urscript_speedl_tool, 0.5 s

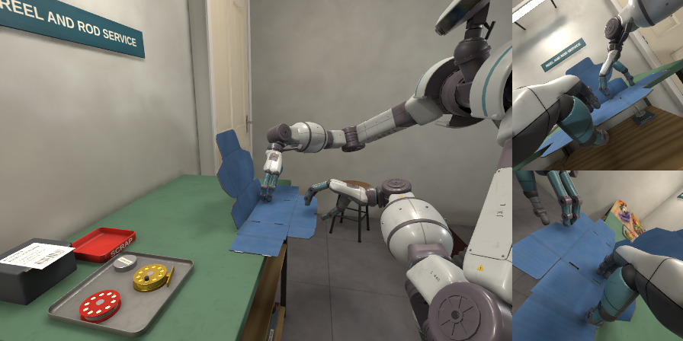R 53 368 998, -16 99 2, -25 -2 -97, 89, tips 20 3 153, 30 112 155, 6 112 155. L 212 373 846, -65 73 22, 69 69 -23, 56, tips 22 -20 154, 30 -96 155, 6 -96 154. Base. Camera 1211, 0 27 96, 100 1 0

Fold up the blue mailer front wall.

speedl(in_tool([0.000, 0.000, 0.000, 0.00, 0.00, 0.00]), a=5) # right
rq_move(70) # right
set_thumb([0.001, 0.002, 0.000]) # right
set_index([0.003, 0.000, 0.001]) # right
set_middle([0.000, 0.000, 0.000]) # right
speedl(in_tool([0.000, -0.093, -0.004, 0.10, 0.00, 0.00]), a=5) # left
rq_move(135) # left
set_thumb([0.000, 0.000, 0.000]) # left
set_index([0.000, 0.000, 0.000]) # left
set_middle([0.000, 0.000, 0.000]) # left
set_base([0.000, 0.000, 0.000])
